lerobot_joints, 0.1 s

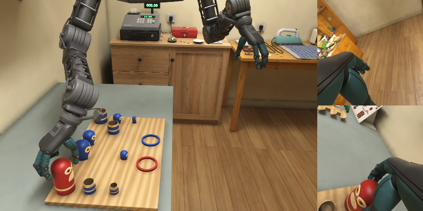R joints 11 30 0 69 -5 -70 75, 495 -590 905, -1 1 -100, 22 -97 -1, 71, tips 15 4 124, 24 90 125, 6 90 125, -10 40 66. L joints 8 13 -22 122 0 -90 25, 490 146 1104, 0 0 -100, -100 0 0, 96, tips 15 12 123, 21 -106 124, 4 -106 125, -13 -107 122. Torso joints 569. Base. Camera 1117 -647 1405, -75 47 -47, 52 85 1
{"right_j1.pos": 10.9, "right_j2.pos": 30.4, "right_j3.pos": 0.3, "right_j4.pos": 68.5, "right_j5.pos": -5.3, "right_j6.pos": -70.0, "right_j7.pos": 74.8, "right_grip.pos": 74, "right_thumb_x.pos": 15.4, "right_thumb_y.pos": 3.8, "right_thumb_z.pos": 124.2, "right_index_x.pos": 23.5, "right_index_y.pos": 89.7, "right_index_z.pos": 125.4, "right_middle_x.pos": 6.3, "right_middle_y.pos": 89.6, "right_middle_z.pos": 125.4, "right_ring_x.pos": -10.3, "right_ring_y.pos": 40.4, "right_ring_z.pos": 65.8, "left_j1.pos": 8.2, "left_j2.pos": 13.2, "left_j3.pos": -21.8, "left_j4.pos": 121.6, "left_j5.pos": 0.4, "left_j6.pos": -90.1, "left_j7.pos": 25.4, "left_grip.pos": 100, "left_thumb_x.pos": 15.0, "left_thumb_y.pos": 12.0, "left_thumb_z.pos": 123.1, "left_index_x.pos": 21.1, "left_index_y.pos": -105.6, "left_index_z.pos": 124.2, "left_middle_x.pos": 4.0, "left_middle_y.pos": -106.2, "left_middle_z.pos": 125.3, "left_ring_x.pos": -12.6, "left_ring_y.pos": -106.9, "left_ring_z.pos": 121.5, "t1.pos": 569.5, "forward.pos": 0.0, "left.pos": 0.0, "turn_left.pos": 0.0}

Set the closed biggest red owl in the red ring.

{"right_j1.pos": 10.9, "right_j2.pos": 30.4, "right_j3.pos": 0.3, "right_j4.pos": 68.6, "right_j5.pos": -5.3, "right_j6.pos": -70.0, "right_j7.pos": 74.8, "right_grip.pos": 66, "right_thumb_x.pos": 15.4, "right_thumb_y.pos": 9.8, "right_thumb_z.pos": 124.2, "right_index_x.pos": 23.5, "right_index_y.pos": 84.7, "right_index_z.pos": 125.4, "right_middle_x.pos": 6.3, "right_middle_y.pos": 84.6, "right_middle_z.pos": 125.4, "right_ring_x.pos": -10.0, "right_ring_y.pos": 40.7, "right_ring_z.pos": 65.6, "left_j1.pos": 8.2, "left_j2.pos": 13.2, "left_j3.pos": -21.9, "left_j4.pos": 121.6, "left_j5.pos": 0.4, "left_j6.pos": -90.1, "left_j7.pos": 25.4, "left_grip.pos": 100, "left_thumb_x.pos": 15.0, "left_thumb_y.pos": 12.0, "left_thumb_z.pos": 123.1, "left_index_x.pos": 21.1, "left_index_y.pos": -105.6, "left_index_z.pos": 124.2, "left_middle_x.pos": 4.0, "left_middle_y.pos": -106.2, "left_middle_z.pos": 125.3, "left_ring_x.pos": -12.6, "left_ring_y.pos": -106.9, "left_ring_z.pos": 121.5, "t1.pos": 569.5, "forward.pos": 0.1, "left.pos": 0.0, "turn_left.pos": 0.0}
